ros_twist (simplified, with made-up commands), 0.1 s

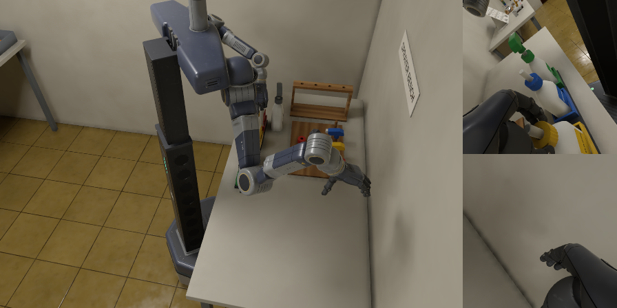R 263 -601 412, 0 0 -100, 97 -25 0, 96, tips 15 -12 123, 21 106 124, 4 106 125, -13 107 122, -28 104 102. L 296 91 200, 0 0 -100, 46 89 0, 32, tips 16 -23 124, 24 -69 125, 7 -70 125, -9 -41 57, -21 -40 52. Base. Camera -326 -1173 1331, 26 66 -71, 92 -39 -3

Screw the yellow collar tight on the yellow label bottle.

right_twist: {linear: {x: 0.000, y: 0.000, z: 0.000}, angular: {x: 0.00, y: 0.00, z: 0.00}}
right_gripper: {position: 0.096}
right_thumb: {thumb_x: 0.000, thumb_y: 0.000, thumb_z: 0.000}
right_index: {index_x: 0.000, index_y: 0.000, index_z: 0.000}
right_middle: {middle_x: 0.000, middle_y: 0.000, middle_z: 0.000}
right_ring: {ring_x: 0.000, ring_y: 0.000, ring_z: 0.000}
right_little: {little_x: 0.000, little_y: 0.000, little_z: 0.000}
left_twist: {linear: {x: 0.004, y: -0.002, z: 0.002}, angular: {x: -0.01, y: 0.00, z: -0.64}}
left_gripper: {position: 0.017}
left_thumb: {thumb_x: 0.000, thumb_y: 0.000, thumb_z: 0.000}
left_index: {index_x: 0.000, index_y: 0.000, index_z: 0.000}
left_middle: {middle_x: 0.000, middle_y: 0.000, middle_z: 0.000}
left_ring: {ring_x: 0.000, ring_y: 0.000, ring_z: 0.000}
left_little: {little_x: 0.000, little_y: 0.000, little_z: 0.000}
cmd_vel: {linear: {x: 0.000, y: 0.000}, angular: {z: 0.00}}
